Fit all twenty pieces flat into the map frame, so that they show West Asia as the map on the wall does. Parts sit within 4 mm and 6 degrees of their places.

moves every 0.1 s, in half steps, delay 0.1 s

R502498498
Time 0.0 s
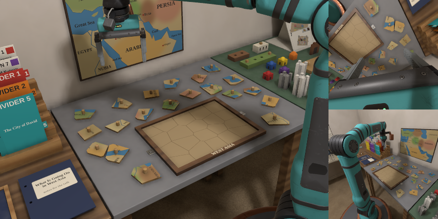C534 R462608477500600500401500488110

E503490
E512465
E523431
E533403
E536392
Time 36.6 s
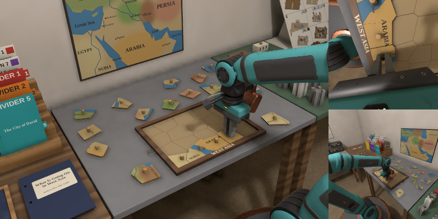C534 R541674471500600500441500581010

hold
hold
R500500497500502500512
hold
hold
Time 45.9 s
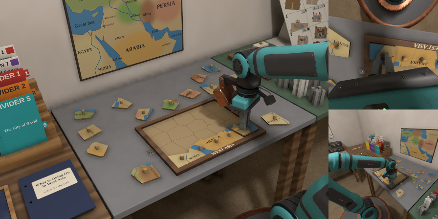C534 R554673479500600500439500420010

R502508496
hold
hold
R499500498500500500512
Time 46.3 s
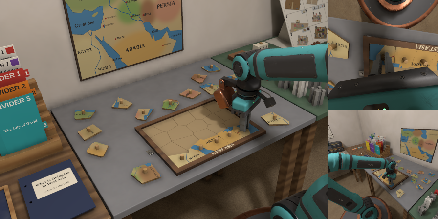C534 R554674479500600500440500420010

hold
hold
hold
R502496499500500500506
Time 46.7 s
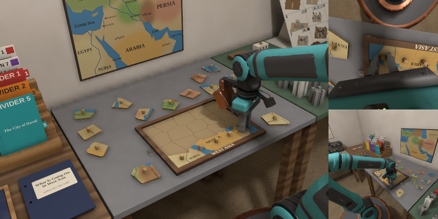C534 R554675479500600500440500420022

R502478499
R503460500
R514452505500508500500
R529458515500520500500
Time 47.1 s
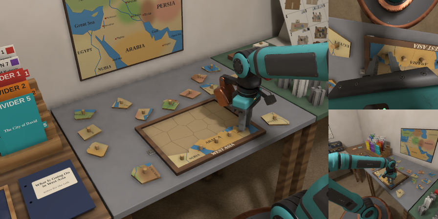C534 R554671479500600500439500420028

R559472531500542500500
R585484544500560500500
R608492554500574500500
R618498558499580499500
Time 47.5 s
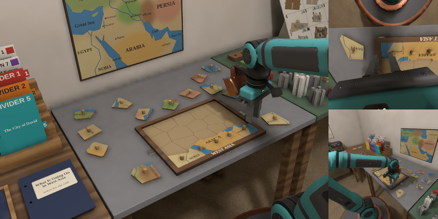C534 R563667484499600500424499435028

R610506554500576497500
R593512547499564497500
R568516534502546496500
R546514521501530498500
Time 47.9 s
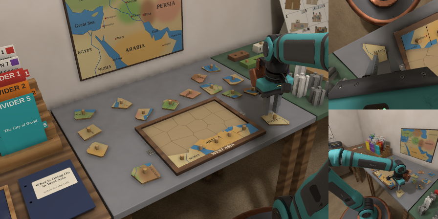C534 R579668492499600499405499469028

R526512510
R512508503500508498500
R504506501
hold
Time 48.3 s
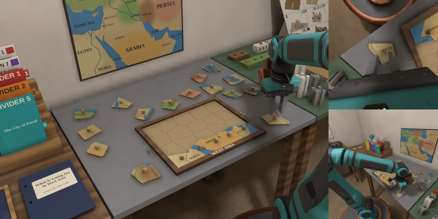C534 R584670494500600500402500479028

hold
hold
hold
R500514500
R498528500
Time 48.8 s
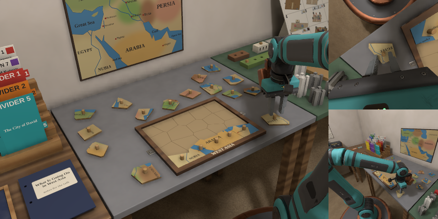C534 R584670494500600500402500479028

R498534500
R500528500
R500516500
hold
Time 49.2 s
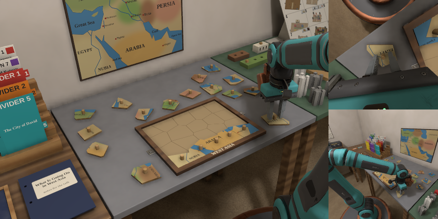C534 R584675494500600500402500479028

hold
R500500498500500500472
hold
hold
